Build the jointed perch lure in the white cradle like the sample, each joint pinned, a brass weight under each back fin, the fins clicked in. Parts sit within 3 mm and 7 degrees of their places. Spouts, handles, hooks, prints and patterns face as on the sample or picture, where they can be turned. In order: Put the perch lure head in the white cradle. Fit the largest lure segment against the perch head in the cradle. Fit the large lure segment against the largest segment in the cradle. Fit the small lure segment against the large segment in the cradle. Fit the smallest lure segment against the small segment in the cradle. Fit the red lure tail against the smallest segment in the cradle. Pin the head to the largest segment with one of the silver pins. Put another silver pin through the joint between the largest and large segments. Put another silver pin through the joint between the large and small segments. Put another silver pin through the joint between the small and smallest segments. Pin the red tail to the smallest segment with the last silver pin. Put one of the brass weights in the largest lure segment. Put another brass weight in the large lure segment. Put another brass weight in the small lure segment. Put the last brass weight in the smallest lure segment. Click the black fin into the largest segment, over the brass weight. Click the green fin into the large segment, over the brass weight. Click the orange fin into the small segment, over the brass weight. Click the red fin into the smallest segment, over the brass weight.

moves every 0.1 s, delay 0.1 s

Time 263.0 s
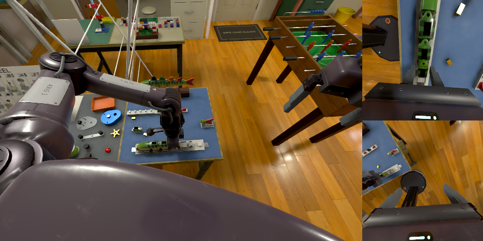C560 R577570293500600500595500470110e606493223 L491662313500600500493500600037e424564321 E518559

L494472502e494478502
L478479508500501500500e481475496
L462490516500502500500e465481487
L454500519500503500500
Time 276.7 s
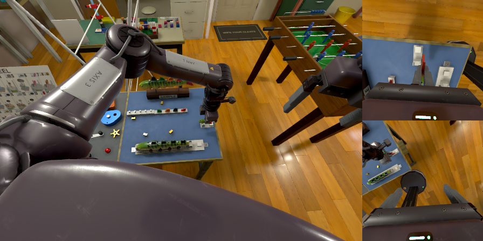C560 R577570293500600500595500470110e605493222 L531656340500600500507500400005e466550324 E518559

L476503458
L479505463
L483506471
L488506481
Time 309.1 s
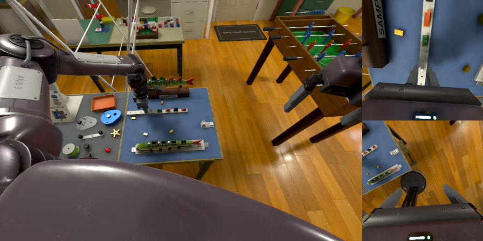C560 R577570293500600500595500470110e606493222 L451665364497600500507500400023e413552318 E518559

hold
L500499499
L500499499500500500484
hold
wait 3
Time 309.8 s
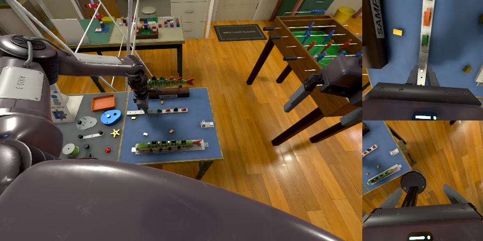C560 R577570293500600500595500470110e606493222 L451666364497600500507500400023e413553318 E518559

hold
hold
L500499499500500500496
hold
hold
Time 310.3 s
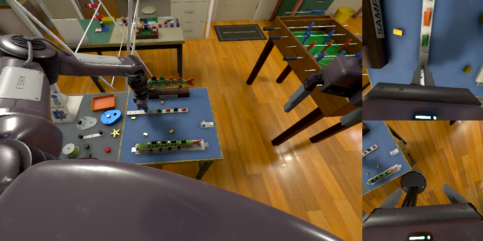C560 R577570293500600500595500470110e606493222 L451666364497600500507500400008e413553318 E518559

L500491499
L501482499
L502470497
L506462492
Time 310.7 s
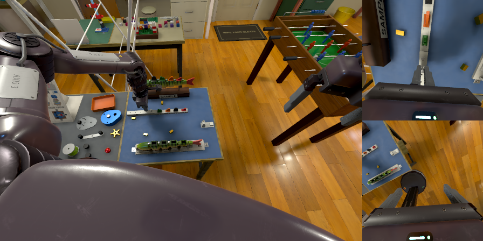C560 R577570293500600500595500470110e606493222 L452661363497600500507500400008e412551317 E518559

L517466480
L529476467
L535483461500500500500e504494502
L537487460500500499500e507494504
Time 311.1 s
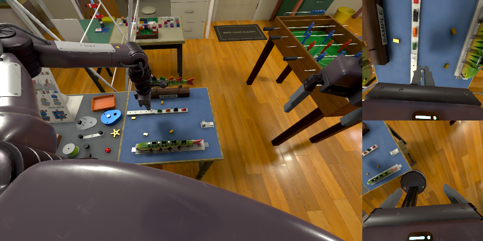C560 R577570293500600500595500470110e606493223 L461648354498600500507500400008e409545315 E518559

L537490460e513496507
L536492460
L536493459
L536495458
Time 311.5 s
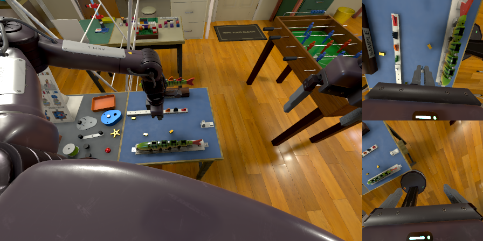C560 R577570293500600500595500470110e606493223 L477644336498600500507500400008e413544318 E518559

L537498459500500499500
L536502460
L530510466
L524516473
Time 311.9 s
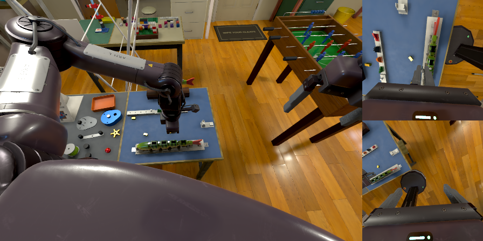C560 R577570294500600500595500470110e606493223 L493644319499600500507500400008e424546323 E518559

L514516484
L505512493500500499500
L500507497e503503500
L499503499e502500500
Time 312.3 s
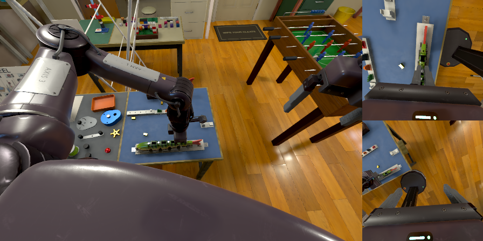C560 R577570293500600500595500470110e605493223 L498651313499600500507500400008e433550325 E518559

Le500500500
L499500500
hold
hold
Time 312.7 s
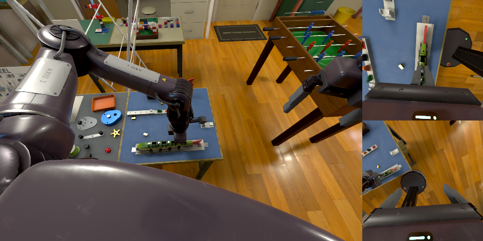C560 R577570294500600500595500470110e606493223 L498652313500600500507500400008e433551325 E518559

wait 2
L499501499
L499504500500500499500
L499506500
L499507500
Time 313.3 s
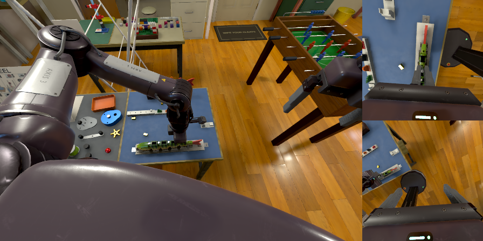C560 R577570293500600500595500470110e606493223 L498652313500600500507500400008e433551325 E518559

L500508499
L500509499
L500508499
L499507499
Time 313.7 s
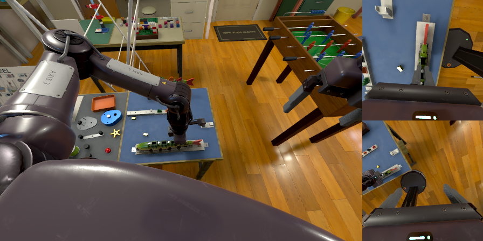C560 R577570293500600500595500470110e606493223 L498656313500600500507500400008e433554325 E518559

L499504499
hold
hold
L499499499500500500510
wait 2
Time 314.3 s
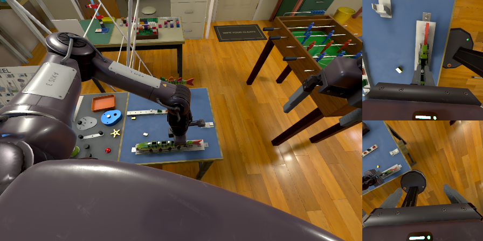C560 R577570293500600500595500470110e606493223 L498658313500600500507500400008e433555325 E518559

hold
hold
hold
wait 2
L499493500
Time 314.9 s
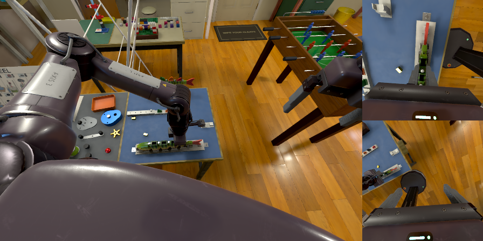C560 R577570293500600500595500470110e606493223 L498658313500600500507500400018e433555325 E518559

L497487502
L487489515
L477494529500500500505
L470499537
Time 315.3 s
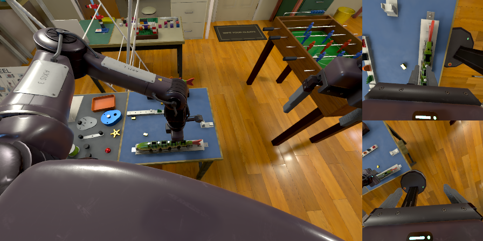C560 R577570294500600500595500470110e606493223 L494654318500600500507500400018e430552325 E518559

L468503538500500501500e481493494
L468504539
L470504539
L469505538500500501500
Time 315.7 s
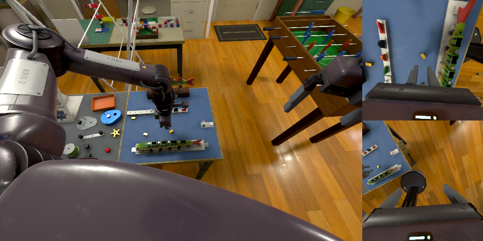C560 R577570293500600500595500470110e606493223 L481655336500600500507500400023e420549321 E518559

L469506538
L470506538
L470507537501500501500
L473507532
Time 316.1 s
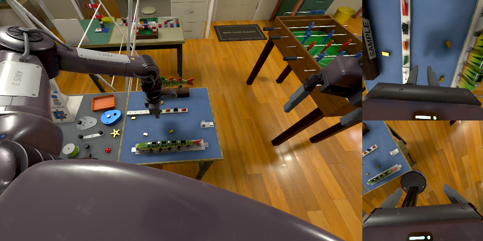C560 R577570293500600500595500470110e606493223 L467658353498600499507500400023e416549319 E518559

L478507526
L486506517
L493505509
L497503503
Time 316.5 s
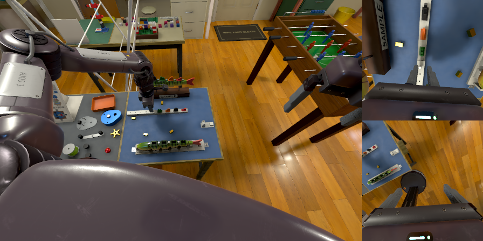C560 R577570293500600500595500470110e606493222 L459661363498600500507500400023e416550319 E518559

hold
L500500499
hold
hold
hold
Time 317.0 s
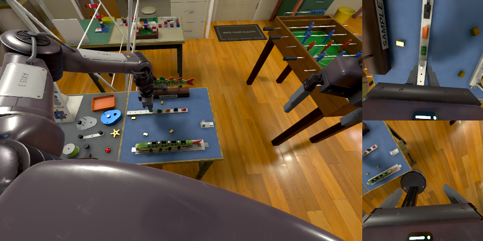C560 R577570293500600500595500470110e606493222 L458662364498600500507500400023e417551320 E518559

L501503500
L502507500
L501507499
L500506499
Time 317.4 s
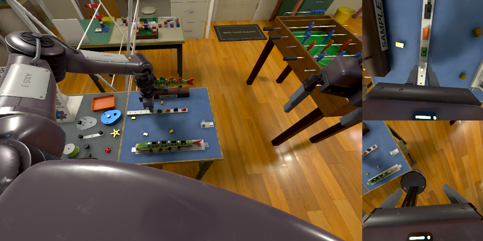C560 R577570293500600500595500470110e606493223 L459664364498600500507500400023e418552320 E518559

hold
L500500499
L500499499500500500484
hold
hold
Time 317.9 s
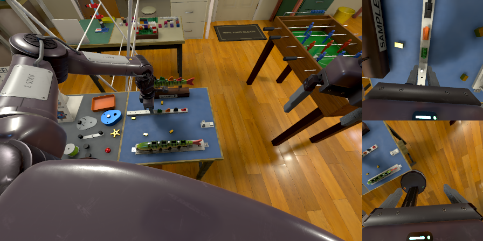C560 R577570293500600500595500470110e606493222 L459666364498600500507500400023e418553320 E518559

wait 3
L500499499500500500497
hold
hold
L500492499
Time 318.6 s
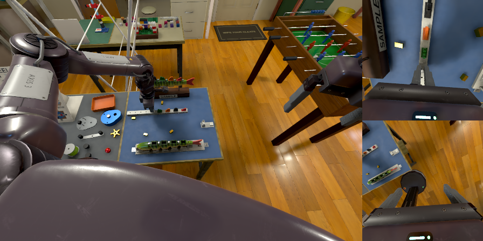C560 R577570293500600500595500470110e606493222 L459666364498600500507500400008e418553320 E518559

L500484499
L500473499
L503465496e495481498
L514467484
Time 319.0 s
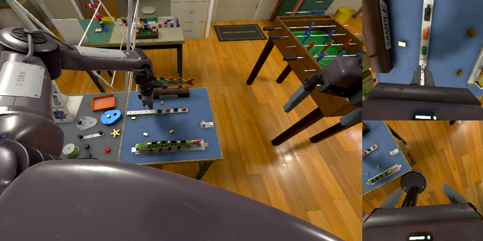C560 R577570293500600500595500470110e606493222 L459657364498600500507500400008e416550319 E518559

L525475472
L532483467
L535488465
L535491464
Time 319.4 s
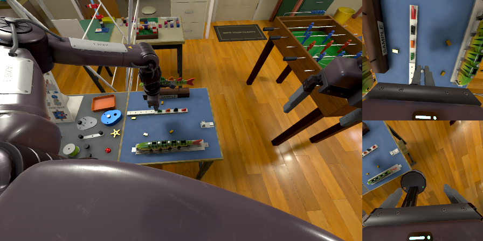C560 R577570293500600500595500470110e606493223 L471648353498600500507500400008e415544319 E518559

L535492464500500499500
L535493464
L534494463e522500508
L534495463e527500509
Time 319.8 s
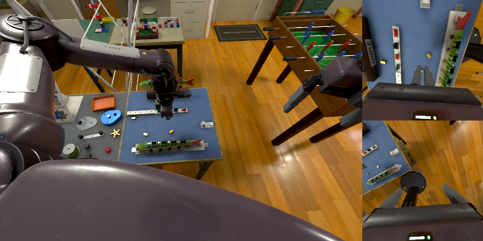C560 R577570293500600500595500470110e606493223 L486644337498600500507501400008e421544321 E518559

L535497464499500499500e530502508
L535501464
L533505465
L528510471500500499500
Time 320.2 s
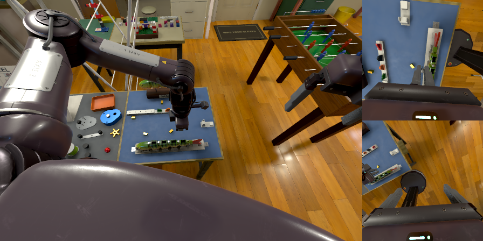C560 R577569293500600500595500470110e605493223 L501643322499600500507500400008e433544325 E518559

L520516479
L511516487
L503512494
L499506499
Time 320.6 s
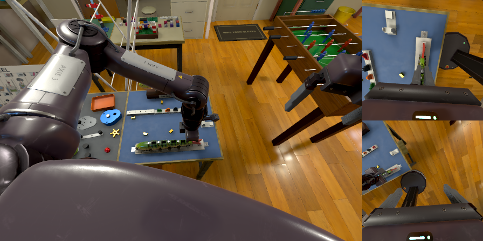C560 R577569293500600500595500470110e605493223 L509649314500600500507500400008e444549327 E518559

L499502500
hold
L499500499
hold
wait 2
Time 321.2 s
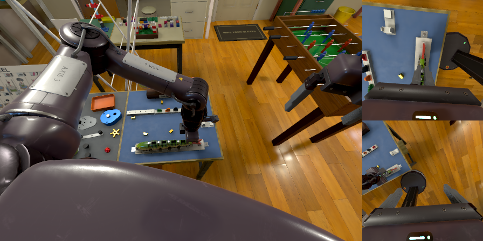C560 R577569293500600500595500470110e605493223 L509651314500600500507500400008e444550326 E518559

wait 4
L499500500501500499500
L499501500501500498500
L499501500500500498500
L499501501
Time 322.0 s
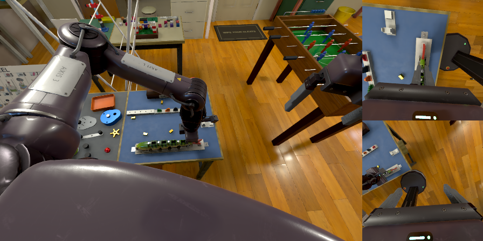C560 R577569293500600500595500470110e605493223 L509651314502600500507500400008e443550326 E518559

L499502500
L499503499
L499505499
L499507499
